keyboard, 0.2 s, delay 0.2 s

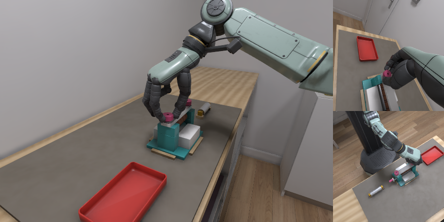R 9 206 445, 0 100 1, -95 0 -31, 21, tips 19 36 148, 30 76 149, 7 75 149, -13 52 67. Camera 334, 1 41 91, 100 -2 0

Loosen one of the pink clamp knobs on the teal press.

> q16 x15
